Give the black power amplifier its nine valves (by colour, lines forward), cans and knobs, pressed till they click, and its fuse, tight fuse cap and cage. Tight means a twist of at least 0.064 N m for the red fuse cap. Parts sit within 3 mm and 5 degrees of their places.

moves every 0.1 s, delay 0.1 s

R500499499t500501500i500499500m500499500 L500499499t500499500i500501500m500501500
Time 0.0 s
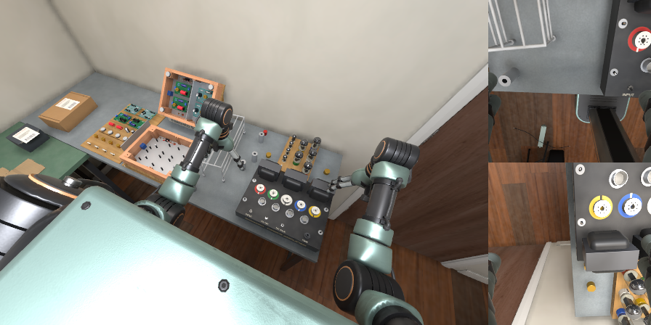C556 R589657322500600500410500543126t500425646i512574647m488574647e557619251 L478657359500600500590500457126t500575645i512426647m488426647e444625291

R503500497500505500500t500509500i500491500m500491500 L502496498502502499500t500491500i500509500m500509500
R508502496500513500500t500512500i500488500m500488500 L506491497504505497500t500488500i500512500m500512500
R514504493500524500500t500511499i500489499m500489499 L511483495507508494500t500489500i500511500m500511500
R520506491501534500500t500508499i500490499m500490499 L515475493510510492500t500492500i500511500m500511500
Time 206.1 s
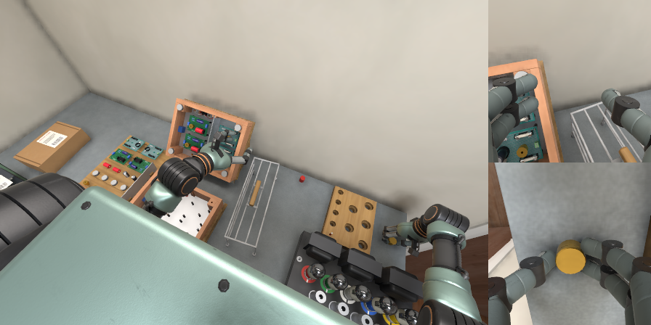C556 R637697295500600500410500543021t500480646i512518647m488518647e591617234 L493622350557538573576510436059t500539646i512463647m488463647e414623246

Ri500478490
R499499499i500478490m500476489
hold
hold
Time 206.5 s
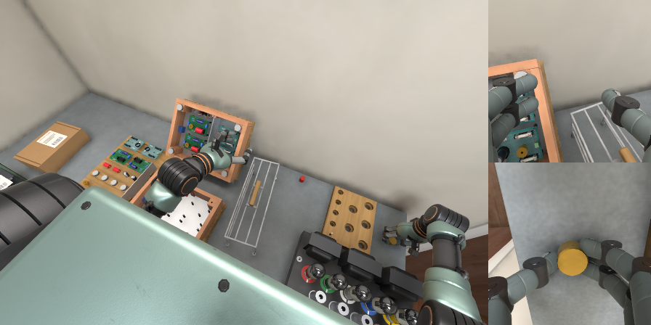C556 R637698295500600500410500543016t500483644i512517646m488516646e591617234 L493622350557538573576510436059t500539646i512463647m488463647e414623246

hold
hold
hold
R500498500
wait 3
R499490499
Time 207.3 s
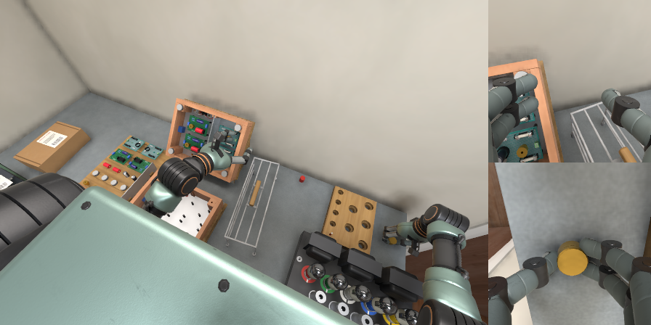C556 R637698295500600500410500543016t500483644i512517646m488516646e591617234 L493622350557538573576510436059t500539646i512463647m488463647e414623246

R498480498
R493469494501499500500
R488462491501497500500t500529484i500477489m500475488
R482458487501496499500t500532482i500474488m500472486
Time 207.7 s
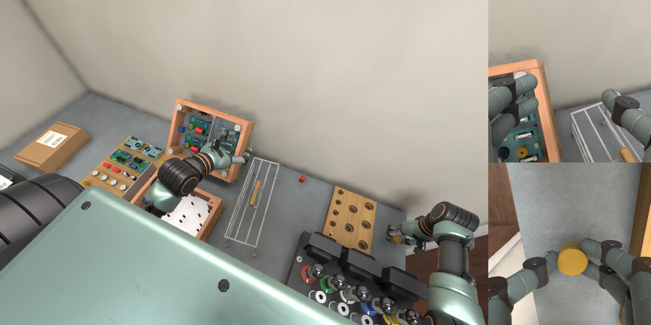C556 R635689294500600501409500542016t500483644i512517646m488516646e590619230 L493622350557538573576510436059t500539646i512463647m488463647e414623246

R479456484501495499500t500535478i500471486m500469484
R475456481502494500500t500537477i500470485m500468483
R473454480502493500500
R471456479502492499500t500536477
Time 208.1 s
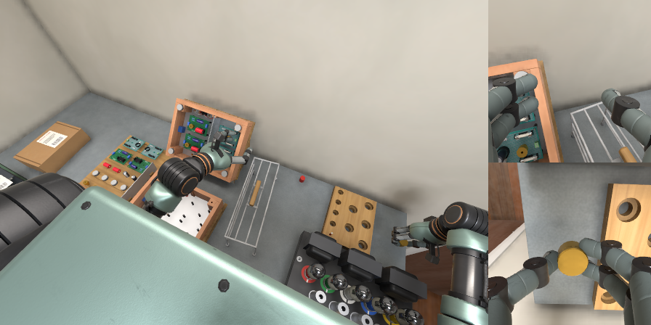C556 R626671287501600503406500535015t500484644i512517646m488516646e590622217 L493622350557538573576510436059t500539646i512463647m488463647e414623246

R470457480503492499500
R473463481503493500500
R478470484502494500500
R484479489501496500500
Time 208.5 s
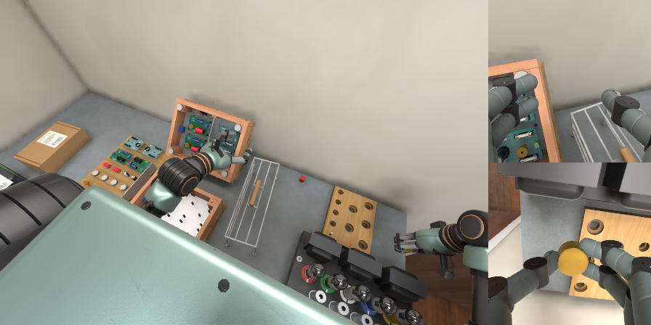C556 R615655280503600507403501525015t500484644i512517646m488516646e592621204 L493622350557538573576510436059t500539646i512463647m488463647e414623247

R489486493501497500500
R494493496
R497497498
hold
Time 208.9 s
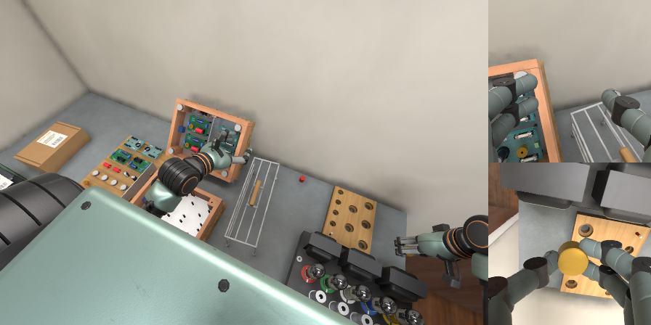C556 R611650277503600509402501522015t500484644i512517646m488516646e593619199 L493622350557538573576510436059t500539646i512463647m488463647e414623247

hold
B500501499
B496507493
B489518482
B482531468
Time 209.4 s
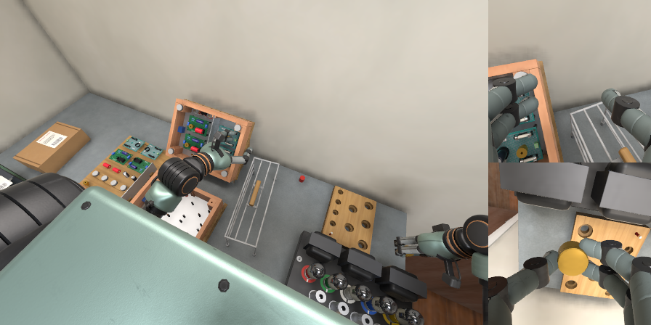C556 R611650277502600508402500522015t500484644i512517646m488516646e592619199 L493622350557538573576510436059t500539646i512463647m488463647e413623246

B476542457
B472550450
B469554446
B470553446
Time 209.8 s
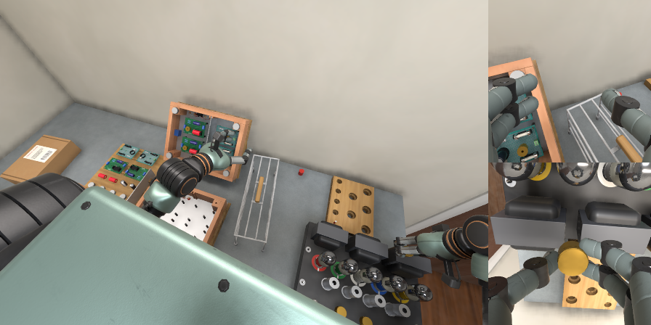C556 R610650277502600509402500522015t500484644i512517646m488516646e592619200 L493622350557538573576510436059t500539646i512463647m488463647e412622247

B472549449
B477541457
B483531468
B490518481
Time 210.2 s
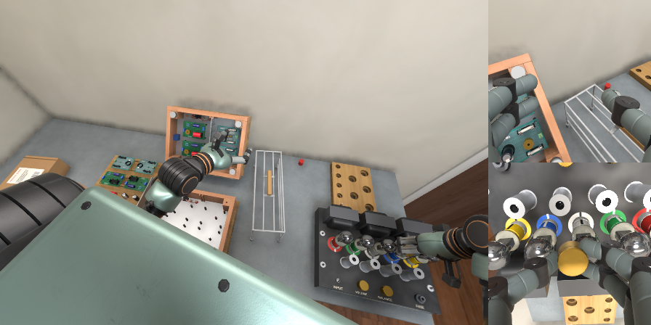C556 R612649277503600509402501522015t500484644i512517646m488516646e595619200 L494622350557537573576510436059t500539646i512463647m488463647e415623247

Rt500535478i500469484m500467482
hold
hold
hold
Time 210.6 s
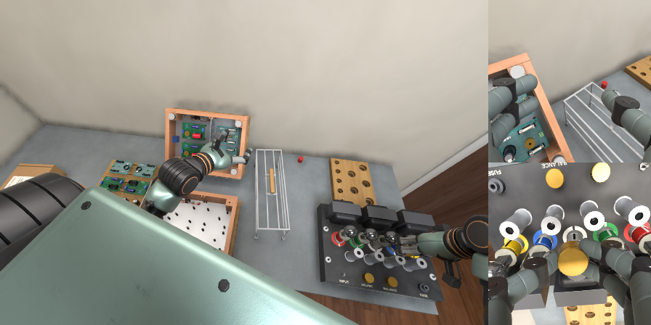C556 R612650277503600509402501522015t500484644i512516646m488516646e595619199 L494622350557537573576510436059t500539646i512463647m488463647e415623246

hold
hold
hold
hold
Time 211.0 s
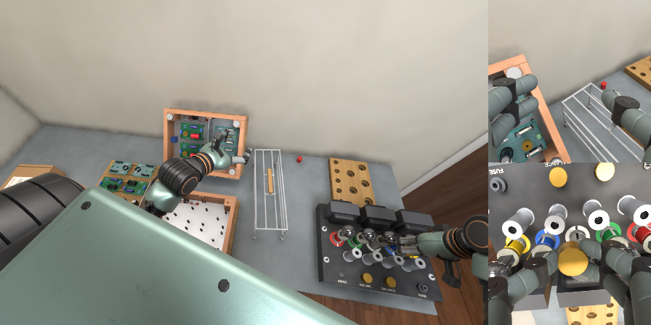C556 R611650277503600509402501522015t500484644i512516646m488516646e593619199 L493622350557538573576510436059t500539646i512463647m488463647e414623247

hold
hold
R494504496500499500500
R487509492500497501500
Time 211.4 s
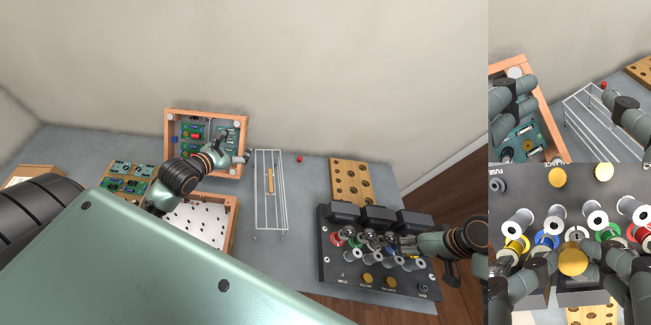C556 R611650277503600508402501522015t500484644i512516646m488516646e593619200 L493622350557538573576510436059t500539646i512463647m488463647e414623247

R478516487499495501500
R472521484498493501500
R463525483497492502500
R458528483496491502500
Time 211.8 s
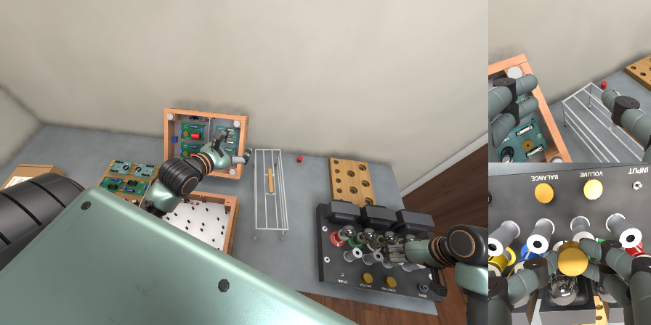C556 R604656273501600507401500515015t500484644i512516646m488516646e586622195 L493622350557538573576510436059t500539646i512463647m488463647e414623247

R455528486496491502500
R458526489497492502500
R465524493497493503500
R473522495498495503500
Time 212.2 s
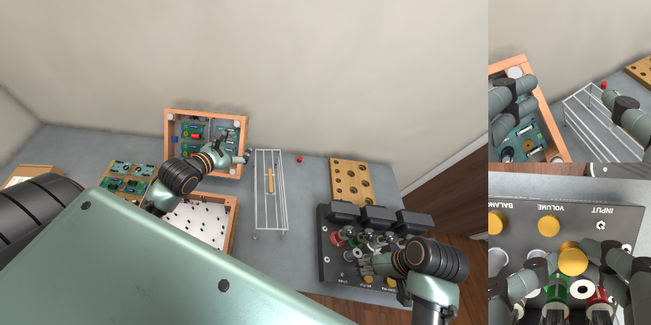C556 R587668267497600502400497503015t500484644i512516646m488516646e562629194 L493622350557538573576510436059t500539646i512463647m488463647e414623247

R483517498499497503500
R490512498
R496506499500499501500
hold
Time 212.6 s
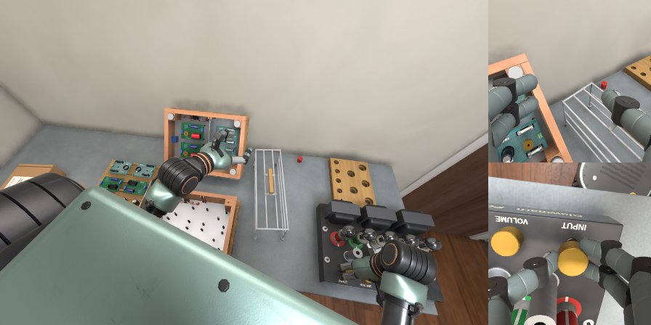C556 R578676266493600500400493498015t500484644i512516646m488516646e550629194 L493622350557538573576510436059t500539646i512463647m488463647e414623247

hold
R500499499
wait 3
R501500499
hold
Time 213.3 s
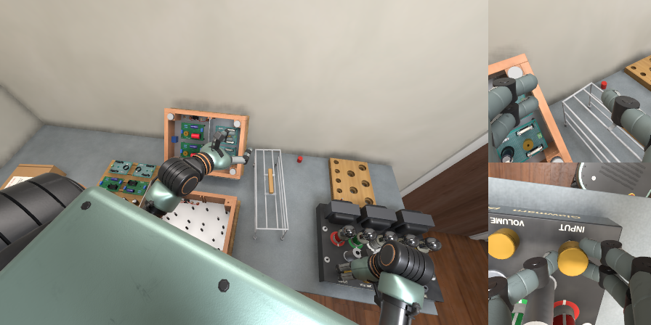C556 R578676266493600500400493498015t500484644i512516646m488516646e550629194 L493622350557538573576510436059t500539646i512463647m488463647e414623247

hold
hold
R499501500500500499500
R498503500500500498500
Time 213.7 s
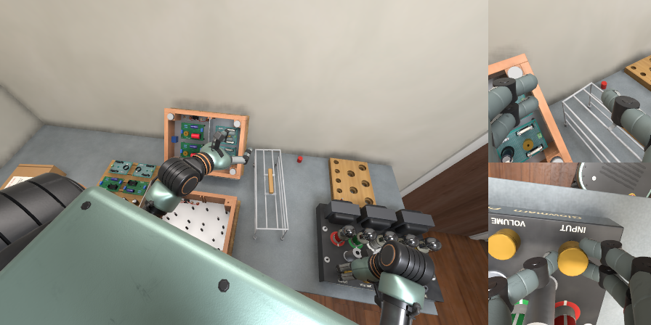C556 R578676266493600500400493498015t500484644i512516646m488516646e550629194 L493622350557538573576510436059t500539646i512463647m488463647e414623247

R498504500
R499504500
R500505499
R500505499
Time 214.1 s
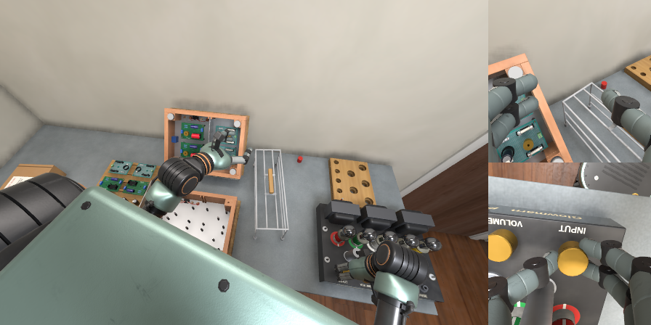C556 R578678266495600500400495498015t500484644i512516646m488516646e548629195 L493622350557538573576510436059t500539646i512463647m488463647e414623247

R500505499
R500506500
R500507499
R499509499
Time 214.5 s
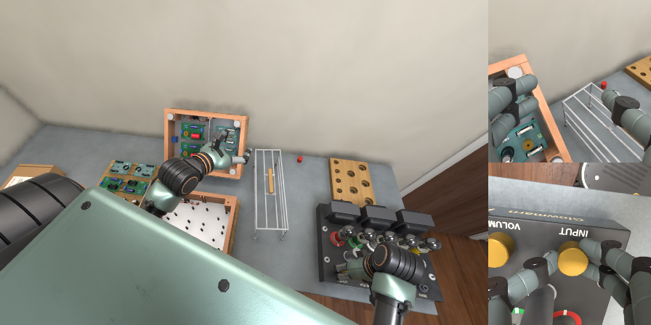C556 R578681266495600500400495498015t500484644i512516646m488516646e547629195 L493622350557538573576510436059t500539646i512463647m488463647e414623247

R500512499
R500517499
R500519499t500536476i500471485m500469484
R500519499
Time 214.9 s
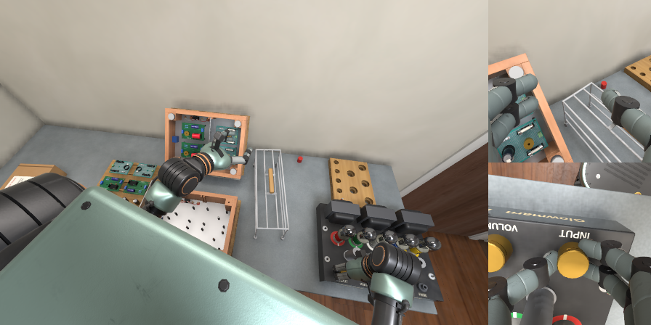C556 R579683267495600501400495497014t500484644i512516645m488515645e549629195 L494622351557537573576510436059t500539646i512463647m488463647e415623248

hold
R499517498
Rt500535479i500470486
hold
R499516498
R499511498
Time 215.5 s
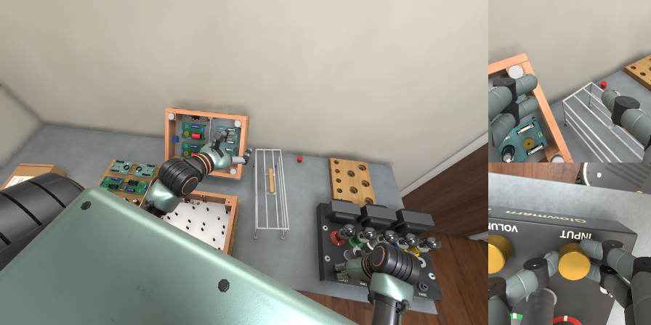C556 R579684267496600501400496497014t500485642i512517645m488516645e549629195 L494622350557537573576510436059t500539646i512463647m488463647e415623247

R499506499
R499500499
R499496498
R499496498
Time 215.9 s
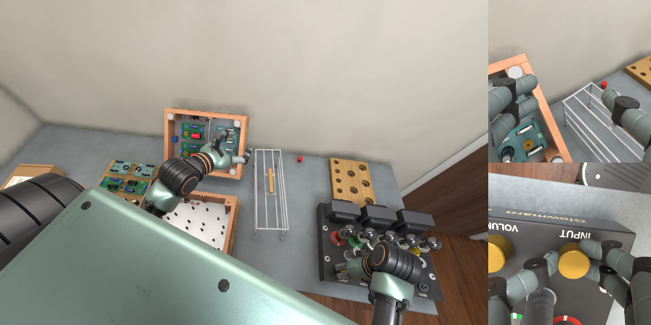C556 R578683267495600500400495497014t500485643i512517645m488516646e548629195 L493622350557538573576510436059t500539646i512463647m488463647e414623247

hold
hold
R499499498t500528485i500476490m500475489
R499500499t500510496i500492497m500491497
Rt500499500i500501500m500501500
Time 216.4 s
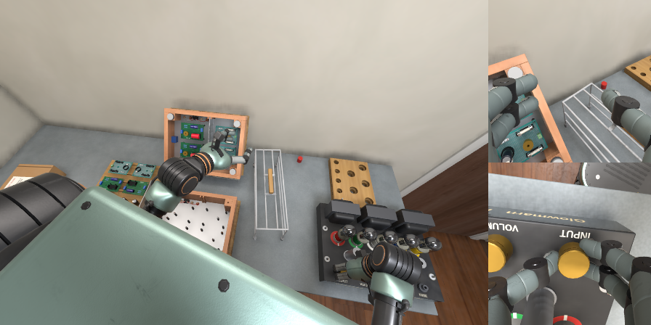C556 R578683266495600500400495498015t500485643i512517646m488516646e547629195 L493622350557538573576510436059t500539646i512463647m488463647e414623247

Rt500498500i500502500m500502500
Rt500498500i500503500m500503500
Rt500497500i500504500m500504500
R500499499t500494501i500506500m500506500
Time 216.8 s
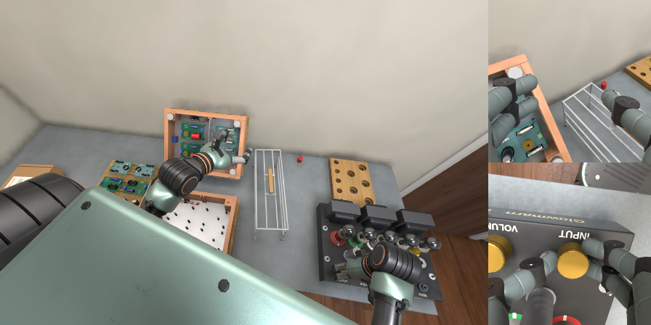C556 R578683267495600500400495498021t500481644i512520646m488519646e548629195 L493622350557538573576510436059t500539646i512463647m488463647e414623247

R500498499t500493501m500506500
R500490499501500498500t500495501m500503500
R500482500501501495500t500503501i500496500m500495500
R499473503502503496500t500503500i500496500m500495500
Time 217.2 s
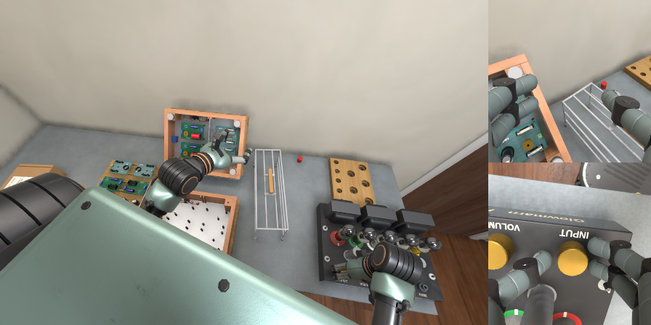C556 R578681266495600500400495498033t500475645i512525646m488525647e547629195 L493622350557538573576510436059t500539646i512463647m488463647e414623247

R499466508503505498500t500504500i500496500m500495500
R501460519507510500500t500505500i500496500m500495500
R503458529510514502500i500496500
R506459539512518504500i500496500
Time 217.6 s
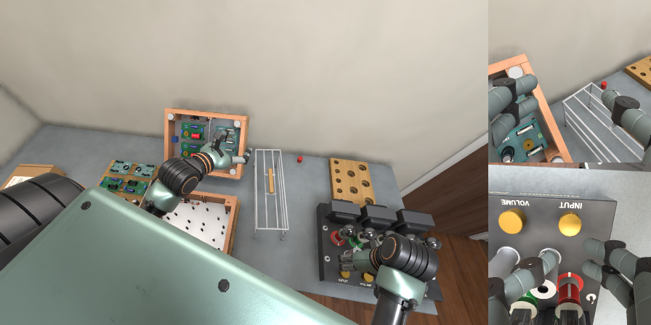C556 R579666272499600508400499508021t500480645i512519646m488518647e544630199 L494622350557538573576510436059t500539646i512463647m488463647e414623247

R509463547513520505500t500508497i500494498m500493498
R512474551509520505500t500501500i500498500m500499500
R515485552504519505500t500508497i500495498m500494498
R520497553499519505500t500497502i500501502m500502501
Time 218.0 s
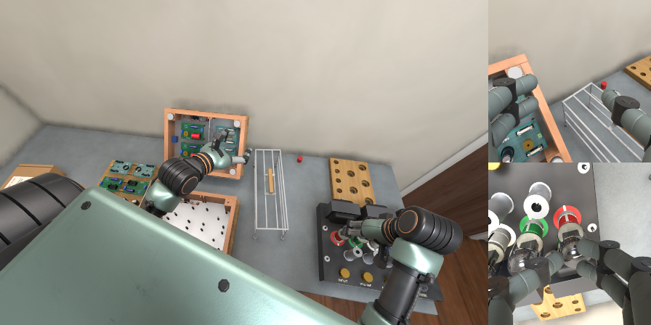C556 R582653292497597522407489535012t500485644i512515645m488514646e551631213 L493622350557538573576510436059t500539646i512463647m488463647e414623247

R524505553495519505500i500502501
R524510550492518504500
R522512546492517503500
R518515541492517502500m500501500
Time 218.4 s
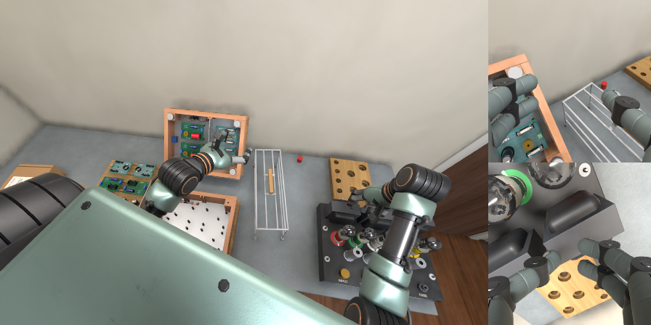C556 R592655314496599515420488559015t500483646i512516646m488515647e561626235 L493622350557538573576510436059t500539646i512463647m488463647e414623246

R515519536493516500500
R511526531493516499500
R508531527494516498500
R505534520496514498500
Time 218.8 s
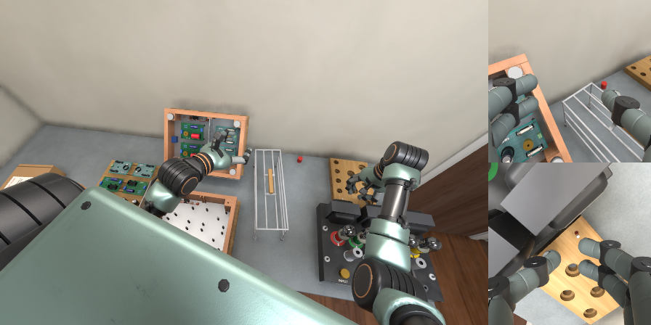C556 R598665329497600504436495577016t500483646i512516646m488516647e567617252 L493622350557538573576510436059t500539646i512463647m488463647e414623246

R503534514497511498500
R501528507498507499500
R500520503500504499500
R500510500
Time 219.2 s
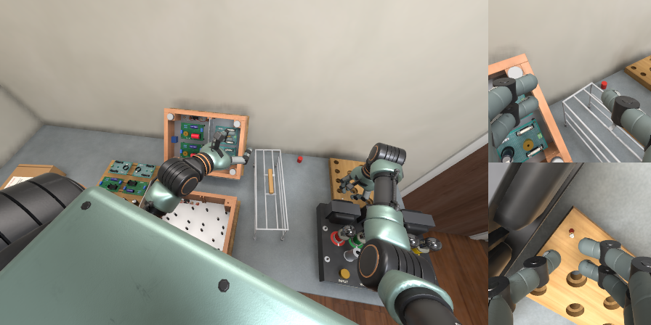C556 R599677334499600500448500585016t500483646i512516646m488516647e569611260 L493622350557538573576510436059t500539646i512463647m488463647e414623246

hold
R500499499500500500500
hold
R500499499
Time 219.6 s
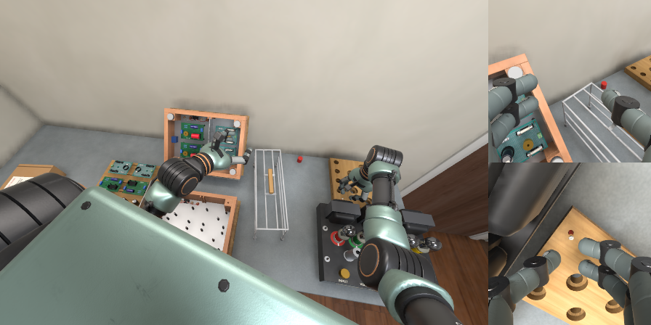C556 R599679334500600500449500586016t500483646i512516646m488516647e569611261 L493622350557538573576510436059t500539646i512463647m488463647e414623246

hold
R499504499
R499509500
R499514500
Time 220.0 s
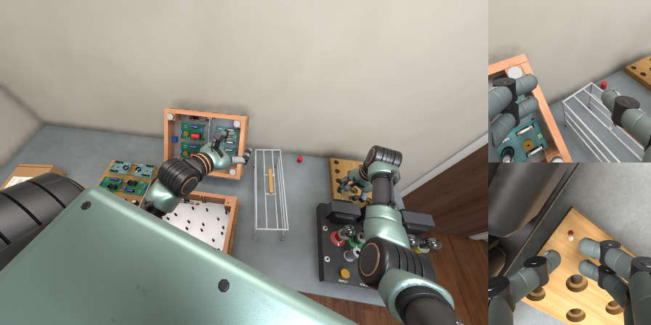C556 R599680334500600500449500586016t500483646i512516646m488516647e569610261 L493622350557538573576510436059t500539646i512463647m488463647e414623246

R499517500
R500517499
R500514499
R500509499
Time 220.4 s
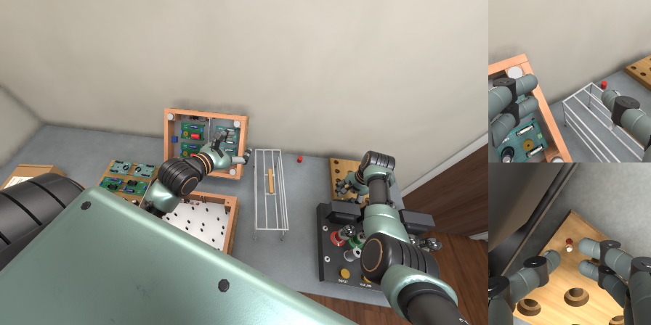C556 R599687335500600500448500586016t500483646i512516646m488516646e570608263 L493622350557538573576510436059t500539646i512463647m488463647e414623246

R500505499
hold
hold
hold
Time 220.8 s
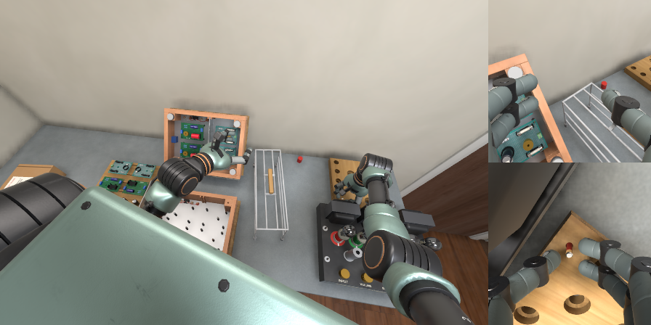C556 R599690335500600500449500586016t500483646i512516646m488516646e571607264 L493622350557538573576510436059t500539646i512463647m488463647e414623246

Rt500506500i500496500m500495500
hold
Rt500506500i500496500m500495500
Rt500506500i500495500m500495500
Rt500506500m500495500
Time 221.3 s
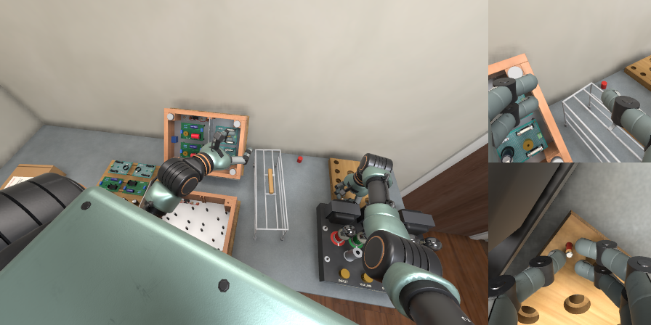C556 R599690335500600500448500586006t500489646i512513646m488511647e571607264 L493622350557538573576510436059t500539646i512463647m488463647e414623246

Ri500495500m500495500
Rt500501499i500499500m500498500
Rt500504498i500497499m500499499
Rt500506497i500496498m500498498
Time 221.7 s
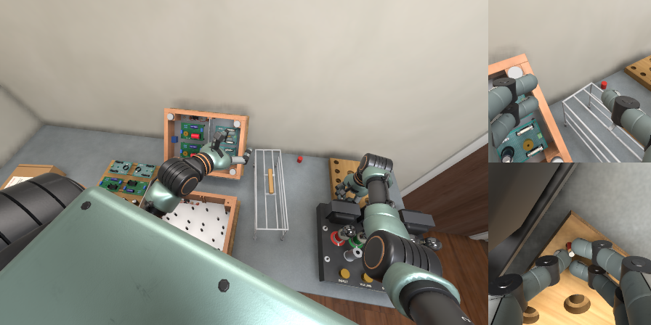C556 R599690335500600500448500586000t500493646i512510647m488506647e571607264 L493622350557538573576510436059t500539646i512463647m488463647e414623246

hold
Ri500495498m500498499
hold
Ri500494498
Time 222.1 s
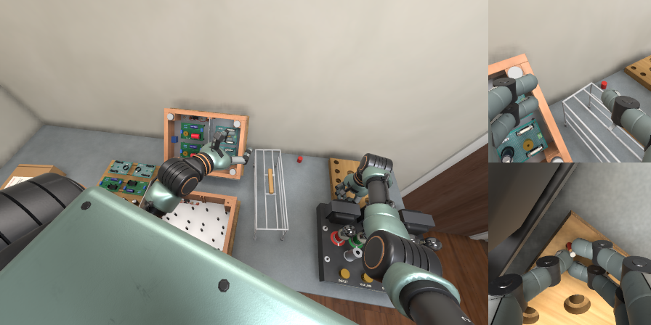C556 R599690335500600500448500586000t500494645i512510647m488505645e571607264 L493622350557538573576510436059t500539646i512463647m488463647e414623246

R500494499
R500485499
R501473497500499500500
R503462494501498500500
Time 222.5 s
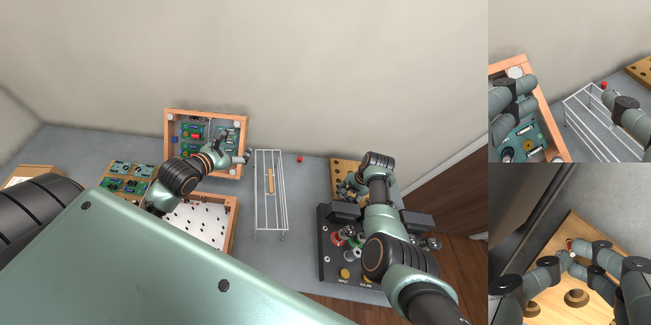C556 R599686335500600500448500586000t500494645i512510647m488505645e571608263 L493622350557538573576510436059t500539646i512463647m488463647e414623246

R507456489502496500500
R511453482503495500500
R516454474504494500500
R520457467504493500500
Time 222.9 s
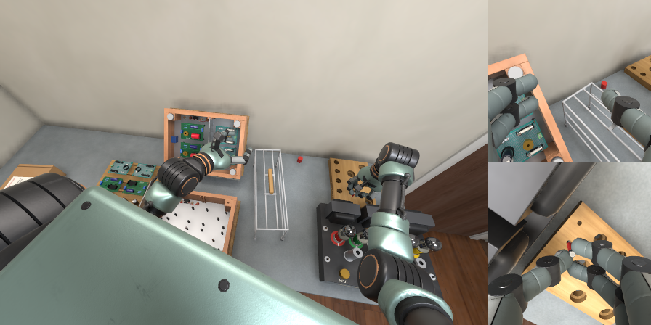C556 R602668330500600504444497582000t500494645i512510647m488505645e570614256 L493622350557538573576510436059t500539646i512463647m488463647e414623246

R523462458505491500500
R523469450505490499500
R523476441505490499500
R522483438503490500500
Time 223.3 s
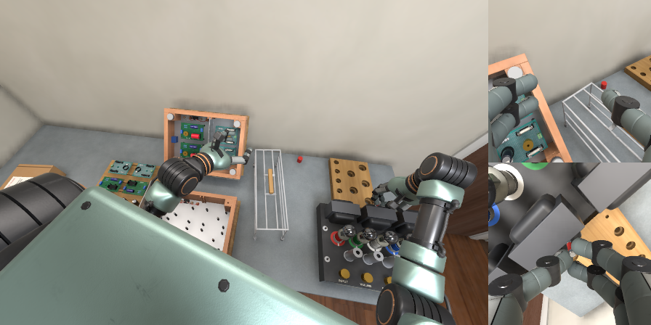C556 R611653312500599512433492574000t500494645i512510647m488505645e577621241 L493622350557538573576510436059t500539646i512463647m488463647e414623246

R521489435500490500500
R518495436498490500500
R519503438496490500500
R522512443494490500500
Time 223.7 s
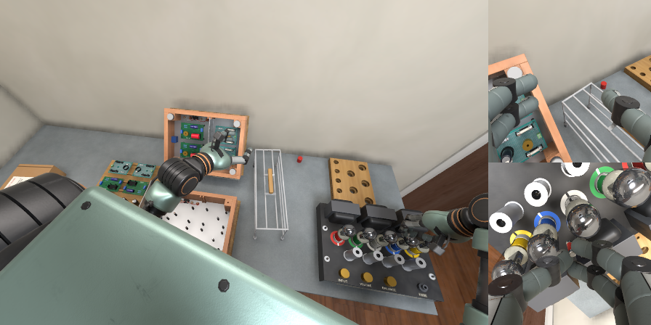C556 R619650286499599512423492564000t500494645i512510647m488505645e594620212 L493622350557538573576510436059t500539646i512463647m488463647e413623247

R527521448494491500500
R529527455495491500500
R528530462496492500500
R523529471497494500500
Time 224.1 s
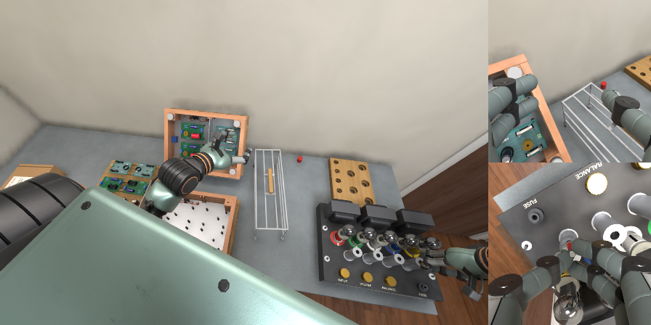C556 R631659266498600504415497553000t500494645i512510647m488505645e607606190 L493622350557538573576510436059t500539646i512463647m488463647e414623247

R517525480498496499500
R510519488499497499500
R504512494
hold
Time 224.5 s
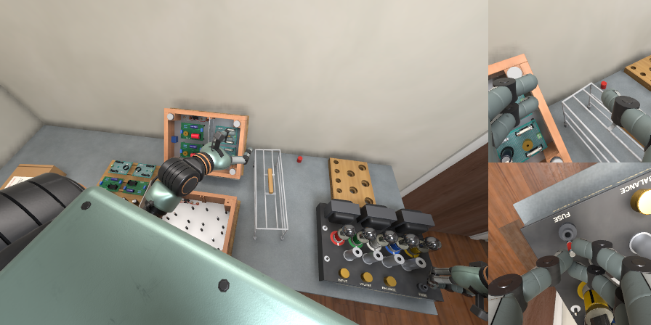C556 R637669259498600501413498548000t500494645i512510647m488505645e608603185 L493622350557538573576510436059t500539646i512463647m488463647e414623247

hold
Rt500503499i500493497
R499499500
R500500500500500503500
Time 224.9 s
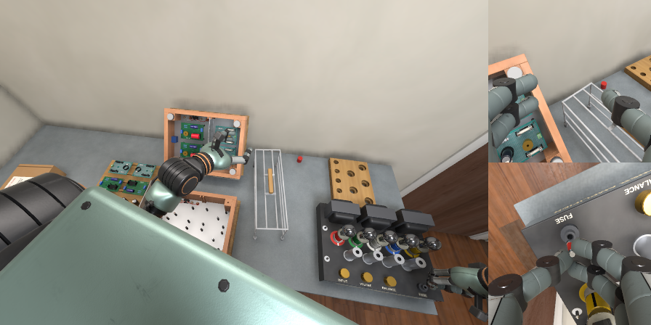C556 R637670258499600501413498548000t500494645i512509647m488505645e607604185 L493622350557538573576510436059t500539646i512463647m488463647e414623247

R501502499501500507500
R501504499502500508500
R500505499
R499506499
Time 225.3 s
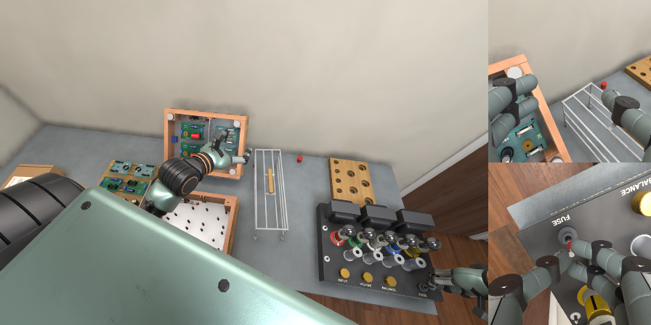C556 R638672258490599503413490548000t500494646i512509646m488505645e608604186 L493622350557538573576510436059t500539646i512463647m488463647e414623247

R498505499
R499505500
R500504500
R499505499
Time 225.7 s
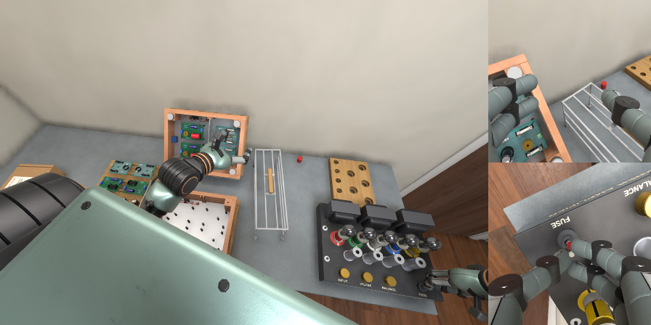C556 R638674258490599503413490548000t500494646i512509646m488505645e607605187 L493622350557538573576510436059t500539646i512463647m488463647e414623247

R499506499
R499508499
R499507500
R499505499
